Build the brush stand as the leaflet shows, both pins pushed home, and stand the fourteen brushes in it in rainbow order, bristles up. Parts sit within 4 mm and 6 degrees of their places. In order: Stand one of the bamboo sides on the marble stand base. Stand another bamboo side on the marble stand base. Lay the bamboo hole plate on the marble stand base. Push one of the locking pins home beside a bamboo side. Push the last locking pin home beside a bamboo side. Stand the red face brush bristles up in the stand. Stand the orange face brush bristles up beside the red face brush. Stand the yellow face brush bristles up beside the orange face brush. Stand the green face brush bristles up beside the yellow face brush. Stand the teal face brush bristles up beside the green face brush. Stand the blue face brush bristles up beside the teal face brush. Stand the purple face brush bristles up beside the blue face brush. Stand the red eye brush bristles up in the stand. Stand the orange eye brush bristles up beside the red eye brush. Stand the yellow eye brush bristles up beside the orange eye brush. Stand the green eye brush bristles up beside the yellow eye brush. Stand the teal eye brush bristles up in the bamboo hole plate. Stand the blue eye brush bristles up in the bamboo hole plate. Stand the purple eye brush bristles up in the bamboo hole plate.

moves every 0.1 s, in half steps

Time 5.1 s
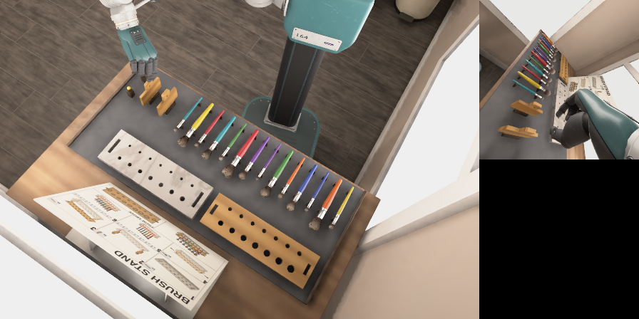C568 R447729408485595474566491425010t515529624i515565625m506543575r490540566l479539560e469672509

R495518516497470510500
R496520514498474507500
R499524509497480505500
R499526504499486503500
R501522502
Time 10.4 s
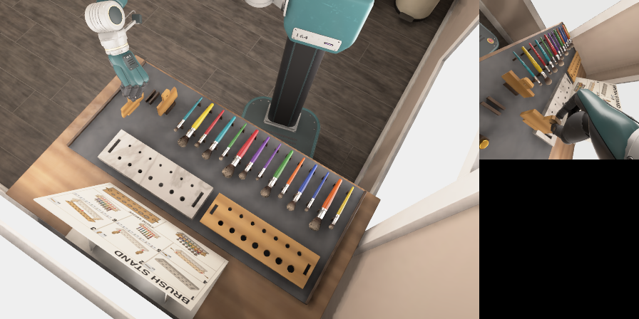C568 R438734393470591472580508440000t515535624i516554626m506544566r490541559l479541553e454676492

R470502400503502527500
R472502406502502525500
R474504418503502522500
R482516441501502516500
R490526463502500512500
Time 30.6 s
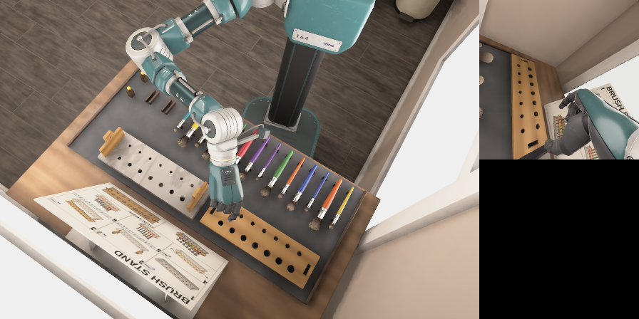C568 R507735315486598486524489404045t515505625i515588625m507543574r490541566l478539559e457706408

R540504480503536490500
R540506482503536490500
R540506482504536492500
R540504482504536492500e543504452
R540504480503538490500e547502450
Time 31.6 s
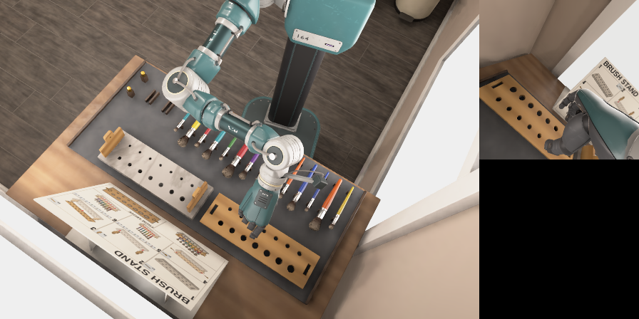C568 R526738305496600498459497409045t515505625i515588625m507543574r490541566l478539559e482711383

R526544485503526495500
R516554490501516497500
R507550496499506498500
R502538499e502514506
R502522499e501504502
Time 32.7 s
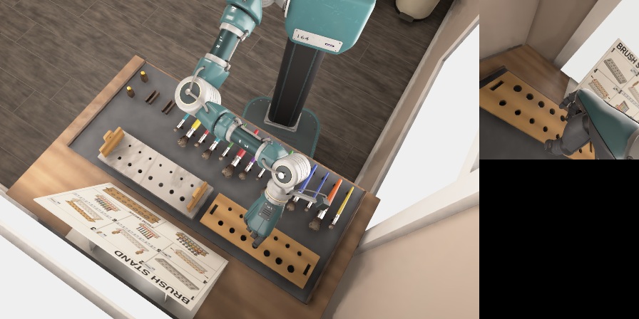C568 R531753301500600500445500416045t515505625i515588625m507543574r490541566l478539559e488716382

R507530502
R507538502500498500500
R506538500
R504532501
R505522503
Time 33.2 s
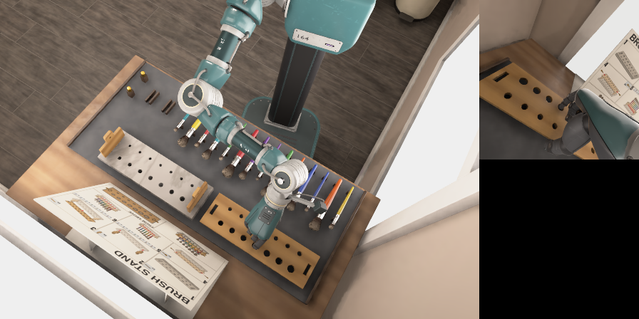C568 R532762301500600500446500416045t515505625i515588625m507543574r490541566l478539559e489721384

R503514503
R503512503
hold
hold
Rt500502500i501497500
Rt500504500i501494500
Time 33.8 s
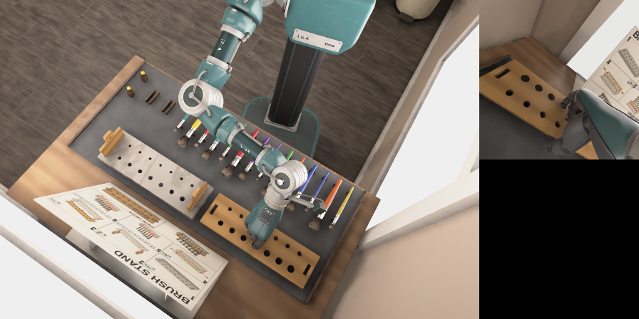C568 R532764302500600500446500416044t515506625i515587625m507543574r490541566l478539559e489722384

Ri500494500
Rt500503500i500501500
Rt500501500i500498500
Rt500505500i500493500m500500498r500500499l501501499
Rt500508500i500490500m500500497r500500497l501501497
Ri501491500m500500497
Rt501509500i501491500m500500497r500500497l501500497
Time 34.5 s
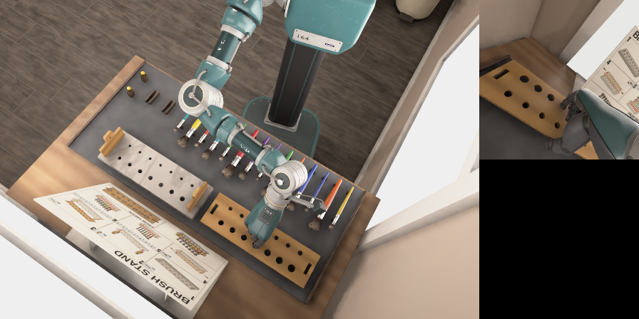C568 R532764302500600500446500416039t515509625i515583625m507543571r490541563l479540556e489722384

Rm500500497r500500497
Rm500500497l500500498
R503496501t500509499m500500497r499500497l500500498
R503480501
R503460501m500500497r500501497l500501498
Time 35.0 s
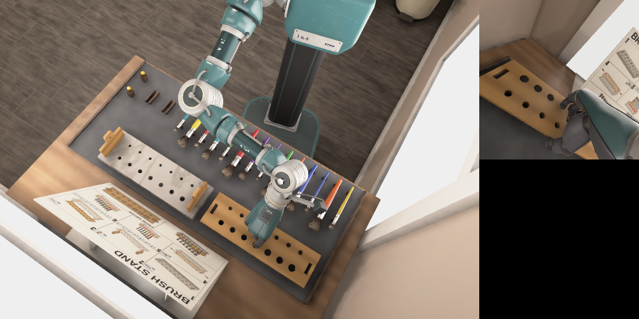C568 R532763302500600500446500416039t515509624i515583626m507543567r490540559l479540554e489722384

R503436503e493468485
R501418504t500508500m500500497r500501498l500501498
R499406504
R494410508
R468436525m500501499r500501499l500501500
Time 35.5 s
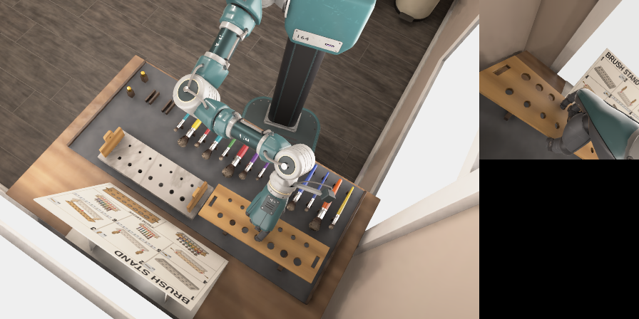C568 R531740303500600500446500416039t515509624i515583626m507544563r490542557l478541551e487712381

R439466544e440488535
R419486555
R417494555
R419500555501500502500
R421500554
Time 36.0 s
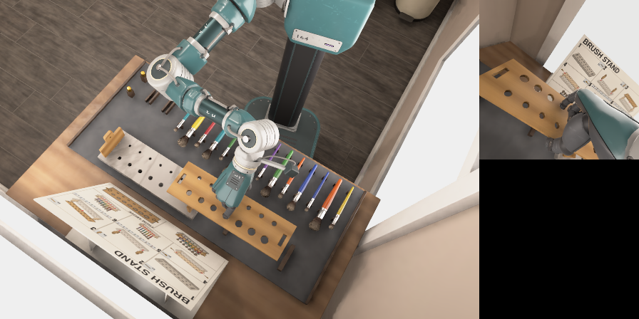C568 R509738317500600499446499416040t515509624i515583626m507544563r490542556l478542551e469712394

R420498557e437494576
R420498557e438488580
R419498555e444488584
R419500555e451488586
R419498555e453482592
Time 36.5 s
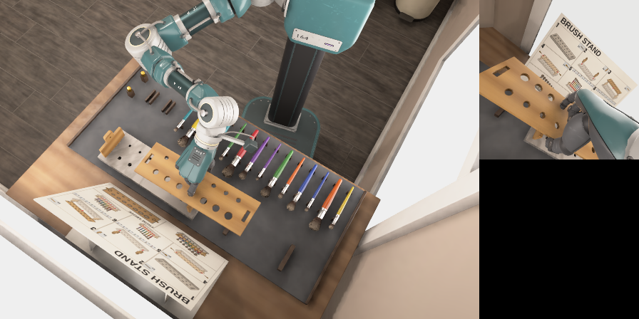C568 R486738332500600500446500416040t515509624i515583626m507544563r490542556l478542551e454710416

R420498557e459478592
R422498556e464474594
R421498554498502501500e471468594
R424498551
R430498549
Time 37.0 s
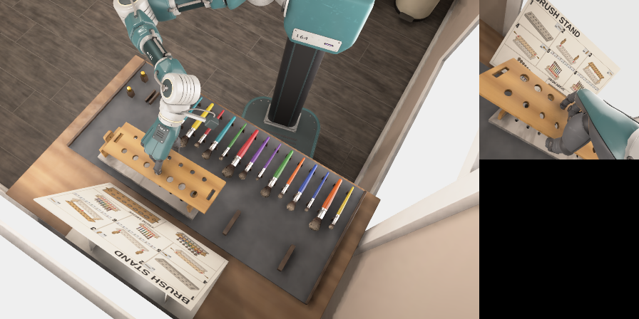C568 R465738346500600499445499416040t515509624i515583626m507544563r490542556l478542551e445702441

R444504540
R459510529
R480514515t501509500m500501500r499501499
R494514506
R501508502501500502500
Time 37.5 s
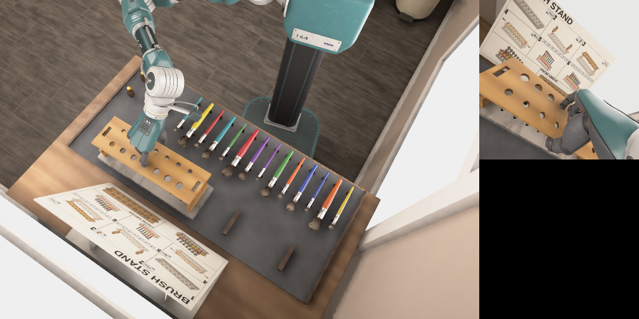C568 R457741352500600499445499416040t515509625i515583626m507545563r490543556l478542551e444698452

hold
hold
hold
hold
R505502496499500504500
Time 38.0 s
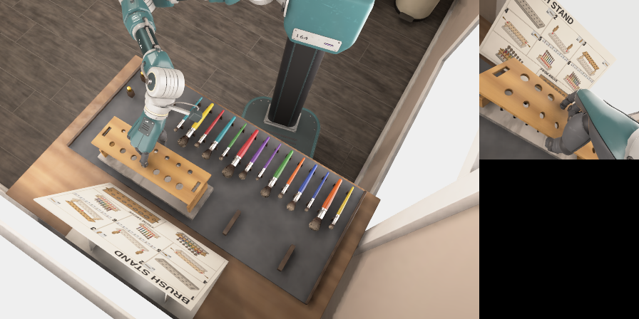C568 R457741352499600499445498416040t515509625i515583626m507545563r489543556l478542551e444698452

R506506494501500508500
R507508496
R504508501
R503506501
R503504501
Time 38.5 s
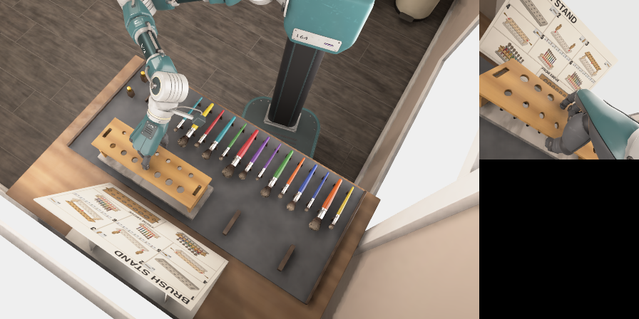C568 R457743351496600499445497416040t515509625i515583626m507545563r489543556l478542551e444700450

R503502501
R501500504
R497500505
R496500506
R494500506
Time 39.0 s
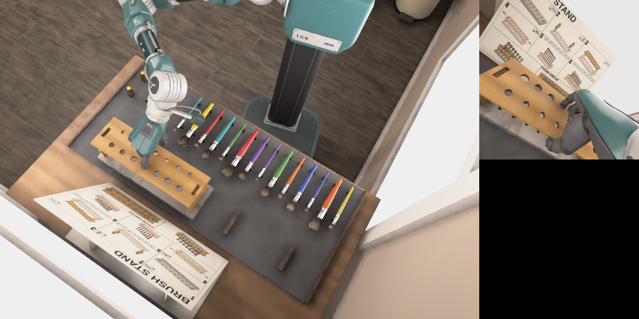C568 R456744351496600499445497416040t515509625i515583626m507545563r489543556l478542551e444699451

R494502506
R494502506
R496502506
R501498502
R504498501
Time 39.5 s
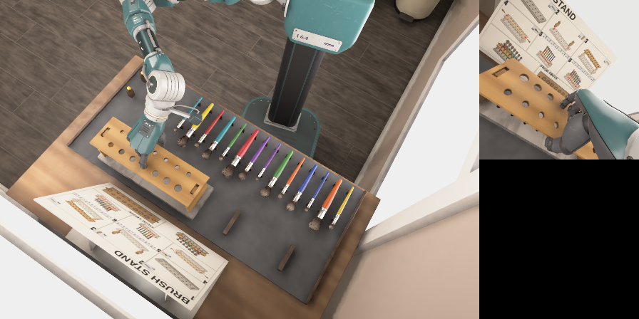C568 R455744352496600499446497416040t516509625i516583626m507545563r489543556l478542551e444699452

R508498497
R511498496
R511500496
R509498497
R509498497
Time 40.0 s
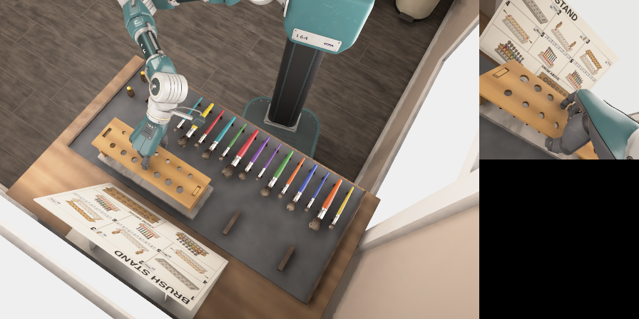C568 R457745351496600500445497416040t516509625i515583626m507545563r489543556l478542551e444700451

R508498497
R504500499
R499500503
R497500505
R497500505
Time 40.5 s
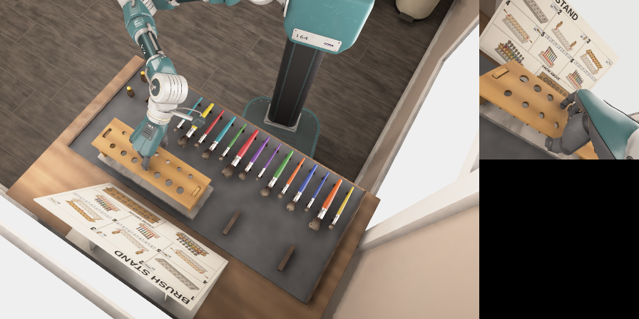C568 R456745351496600499445497416040t516509625i515583626m507545563r489543556l478542551e444700451

R501500502
R504502499
hold
hold
hold
R504490501
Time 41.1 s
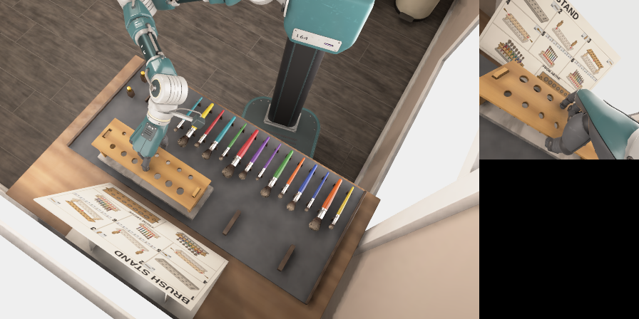C568 R457746351496600499445497416040t516509625i515583626m507545563r489543556l478542551e444700451

R506486500501500502500
R506490500
R504498501500498500500
R503502501499498498500
R503502501499500498500
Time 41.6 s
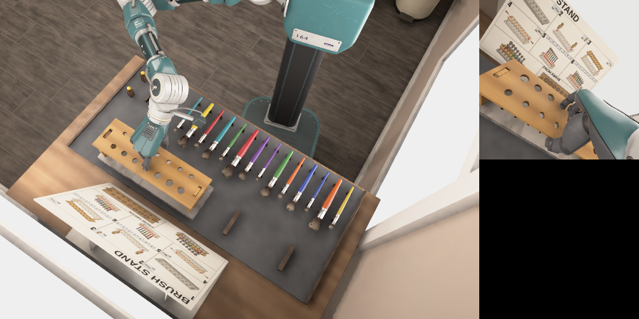C568 R457745351496600500446498416040t516509625i515583626m507545563r489543556l478542551e444700450

R501500502
hold
R497498505497500499500
R497500505
R497500505
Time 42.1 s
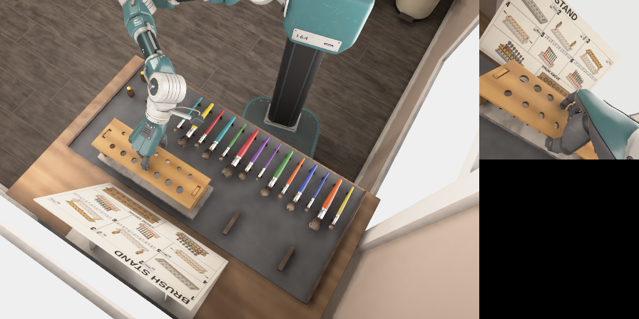C568 R456745351497600499446497416040t516509625i515583626m507545563r489543556l478542551e444700452

R499500504
R503500501499500498500
hold
R506498500499500498500
R506498500
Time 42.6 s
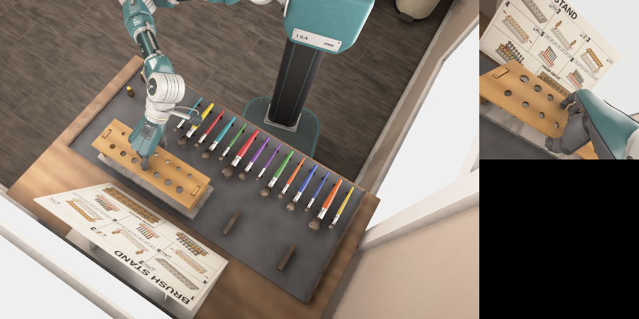C568 R456746351499600498446498416040t516509625i515583626m507545563r489543556l478542551e444699452

hold
hold
R503498501
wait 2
R503506501
R503512501
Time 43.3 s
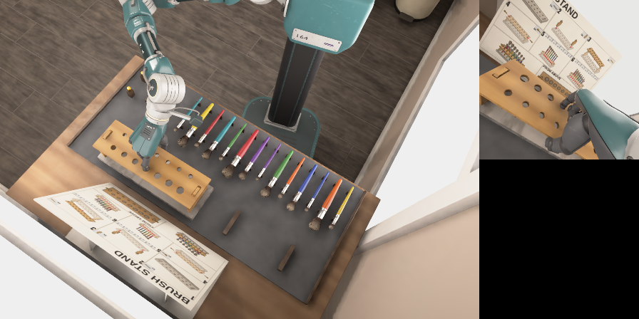C568 R456747351499600498446498416040t516509625i515583626m507545563r489543556l478542551e444700452

R504514501
R504512501497500499500
R504512501
R503512501t499506500i500493500
Rt500502500i500498500
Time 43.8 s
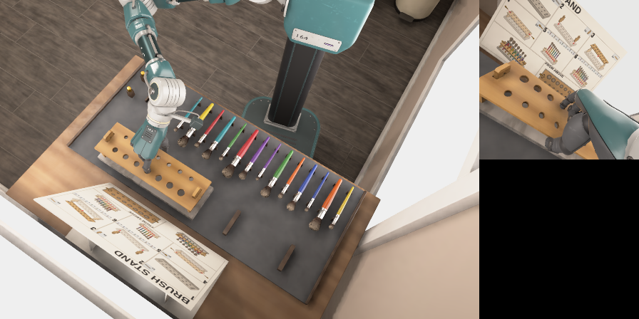C568 R457751351499600497446498416040t515509625i515583626m507545563r489543556l478542551e445701452

Rt500499500i500501500
Rt500499500
Rt500498500i500501500
Ri500501500
hold
Rt500501500
Rt500501500i500501500m500499505r500499502l500500502
Rt500500499m500499506r500498506l501498505
R500490500t500499500i500501500m500500506r500499504l500499503
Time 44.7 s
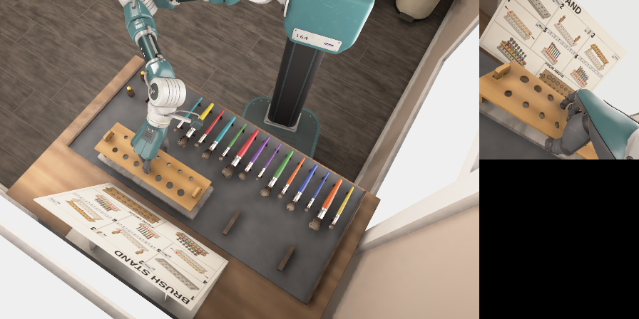C568 R457751351499600497446498416043t515507624i515586626m507544568r490541560l478540554e445701452

R500482500m500499505
R499476498m500499504r500500502l500500502
R501474497t500501500
R502466499
R503458501m500500501r500500502l500500502
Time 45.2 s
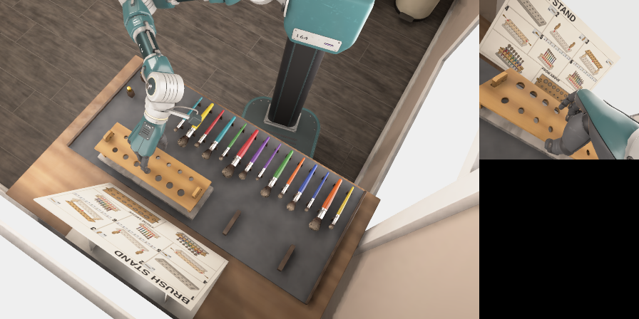C568 R456743350499600497446497416043t515507624i515586626m507543573r490541563l478540557e444700452

R503456501m500500501
R503460501m500500501r500500502
R503470501l501499501
R503480501m500500501
R503490501r500499501
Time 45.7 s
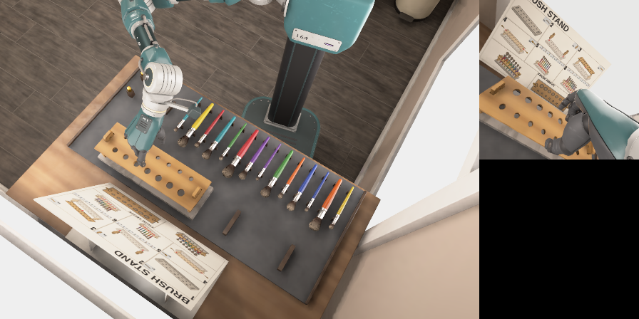C568 R456736350499600497446497416043t515507624i515586626m507543574r490541565l478539559e444698451

Rl501500501
hold
Rr500500501
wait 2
Rt500499500i501502500m500500501
Rt500495500i502506500m499501511
Rt500489500i505512500m498515534
Rt500484499i506516499m499537546
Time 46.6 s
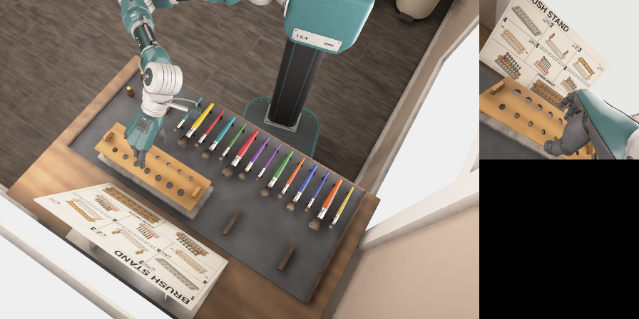C568 R456736350499600497446497416053t515501625i517594626m505545590r490541566l479539560e444698451

Rt500486498i506510499m501557535
Ri504506498m502546515
Ri502502499m501527501
Rt500499500m500509499
hold
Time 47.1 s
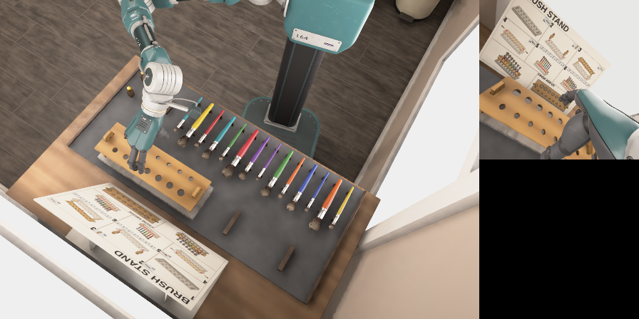C568 R456736350499600497446497416096t515487623i524605624m506605625r490541566l479539560e444698451

Rt500503501i500499501m500499500
R499498509500504500500t500512501i500489501m500493500
R493498523500510500500t500511501i500484501m500487500
R482498542500520500500t500513500m500487500
R476498559500528500500t500513500i500490500m500488500
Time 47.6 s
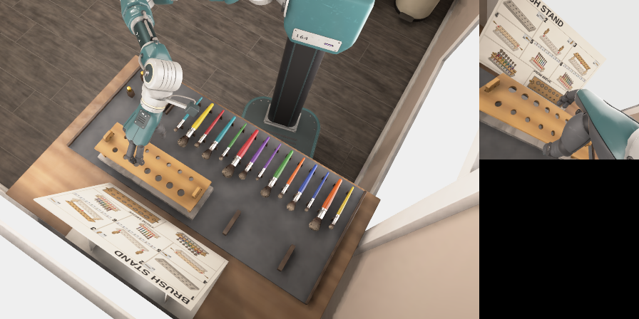C568 R454736355499600497439498421076t515500624i524590625m506593625r490541566l479539560e444696455

R471498569502534499500t500513500i500488500m500488500
R468498574502536499500t500513500i500488500m500488500
R467500577500538500500t500511500i500488500m500488500
R465500577500538500500t500510500i500488500m500488500
R465498577502538499500t500509500i500495500m500489500
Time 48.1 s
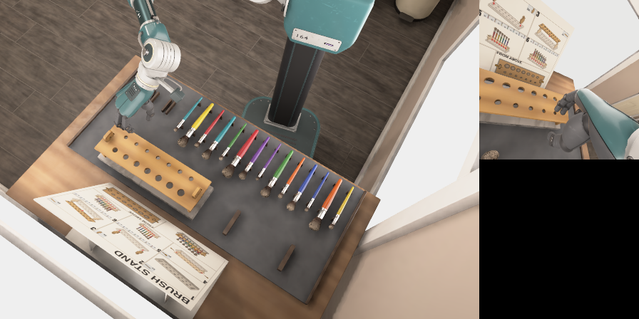C568 R445736375499600498416498445038t515520624i524572625m506574625r490541566l479539560e445684470

R467498577502538499500t500502500i500495500m500495500
R467502579501538497500t500503500m500497500
R468506580501538497500t499500500i500499500e522454554
R469512584502538499500t501512497i499495498m500494498r500500498l500500498
R471520588502538499500t500502500i500499500m500499500r500499500l500499500
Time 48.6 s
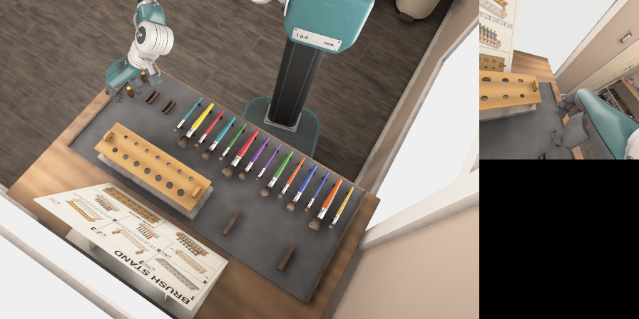C568 R435737396500600499402499478025t515526624i523567625m506566625r490541566l479539559e451671484

R474526585502536499500t501508498i500496499m500497499r500500499l500500499
R478530579500532500500t501515496i499492498m500493498r500500497l500500498
R483536561500526500500t499497501i500502501m500502501r500500501l500500501
R489542537502516499500r500500502l500500501
R497538516502508499500t499489503
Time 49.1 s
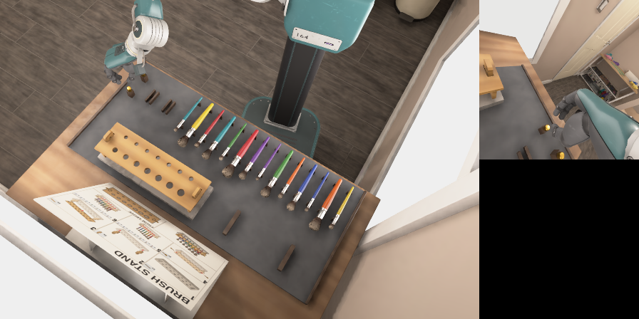C568 R429746415500600500400500505020t515531624i523565625m506566625r490540566l478539559e455663490

R499528504
R503514501
hold
hold
R502500499
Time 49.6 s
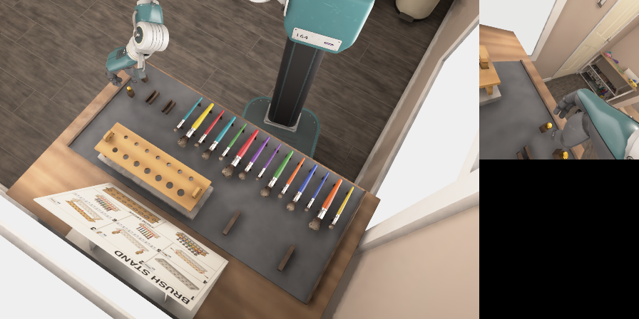C568 R429750416500600500400500506026t515526625i523567626m506567625r490540566l478539559e455664489

R502500499
hold
hold
R504514499
R504530499
R504538499
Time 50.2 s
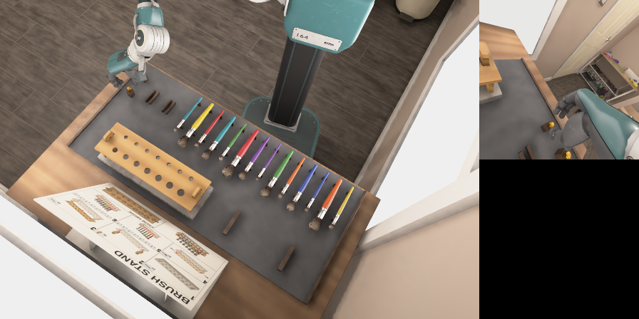C568 R429752415500600500400500506026t515526625i523567626m506567625r490540566l478539559e454666487

R502534499
R503526501
R504516501
R502506499
hold
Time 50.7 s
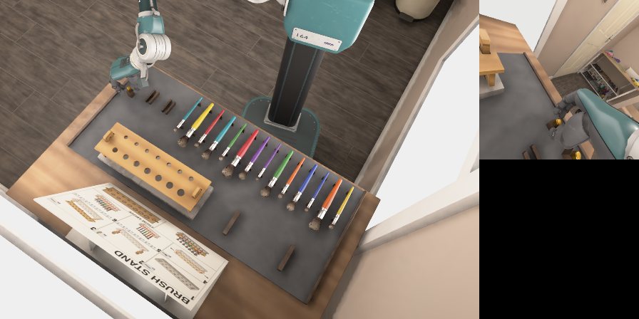C568 R429759415500600500400500506026t515526625i523567626m506567625r490540566l478539559e452668485

hold
Rt500504500i500496500m500497500
Rt500507500i500494500m500495500
Ri500494500m500495500
Rt500506500i500493500m500495500
Rt500505500i500494500m500495500
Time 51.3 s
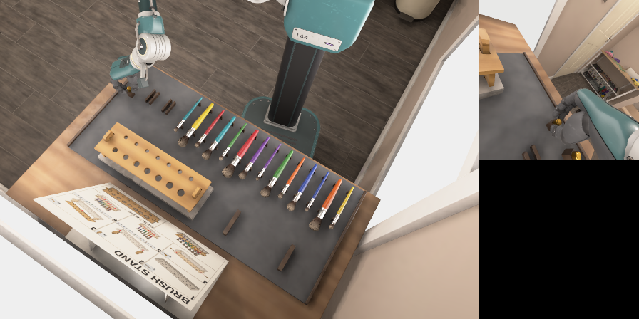C568 R429759415500600500400500506014t515533625i523561626m506562625r490540566l478539559e452668485

Rt500505500i500493500m500495500
Rt500500499i500493500m500494500
Rt500505499i500498499m500498499
R503500501t501511496i499497497m500496497r500500498l501500498
Rt501517495i499496497m500495497r500500497
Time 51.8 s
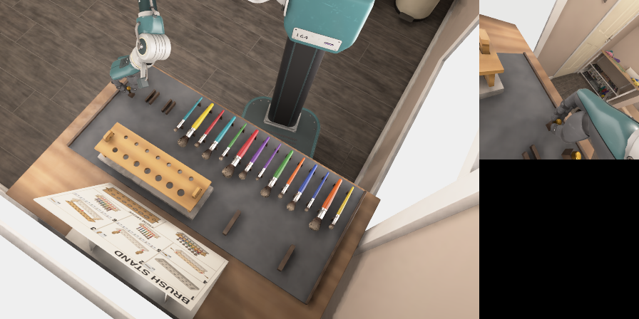C568 R429759415500600500400500506005t515536625i523553625m506559626r490540566l479539559e452668485

Rm500493497r500500497l501500497
Rt500509497i499498499m500494497r500500497
Rr500500497l501500498
Rr500500497l501500498
Ri500499500r500500497l500500498
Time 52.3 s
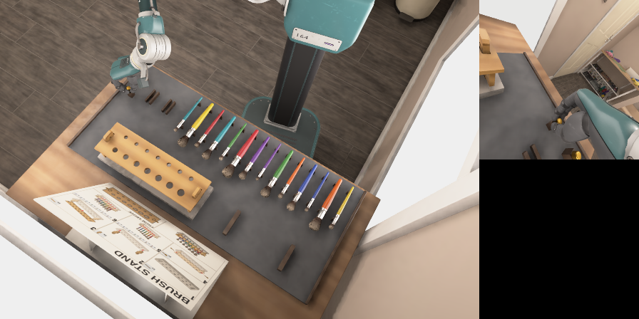C568 R429760415500600500400500506004t516537624i523552624m507559625r490540561l479539555e452668485

R502496499
R503480501r500501497l500500498
R502462499
R505440490
R509430476t499509497m499493497r500501499l500501499
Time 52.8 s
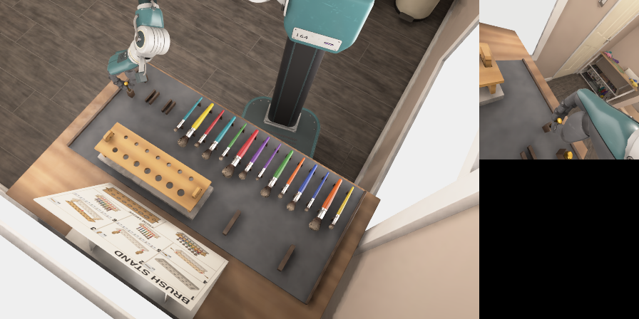C568 R430750414500600500400500506004t516537624i523552625m507560626r490541557l479539552e453666487

R511444452
R514466434t500510496m499492496r500501499l500501499
R514480434t500511496i499498499r499501499l500501499
R512486447m500491496l500501499
R509490465r500501499
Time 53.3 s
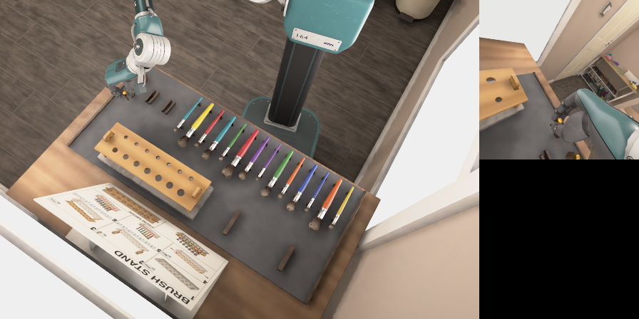C568 R432743399500600500400500506003t516538624i523552624m506559625r490542556l478541551e448676479

R506492481
R506496492
Rt499508498i500499500m500492497
R502498499m500493497
hold
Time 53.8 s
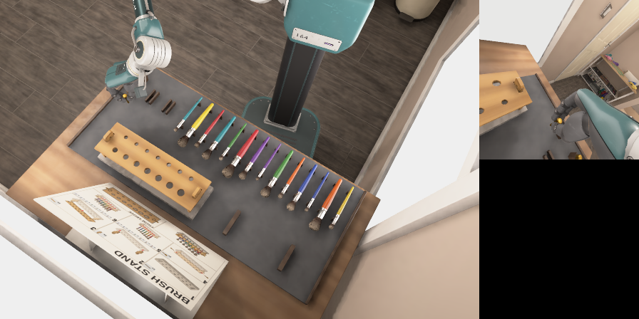C568 R433742397500600500400500506003t515537624i523553625m506559625r490543556l478541551e447678476

hold
hold
R511498494504496501500
R519496487509490501500
R530496477515484499500
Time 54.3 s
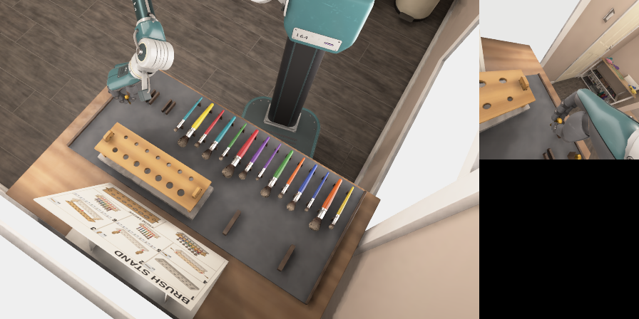C568 R435742395500600505400500501003t515538624i523553625m506559625r490543556l478541551e446680474

R538496470520480497500
R545496466525476498500
R547494463525474500500
R549494462527474497500
R549496464527476497500
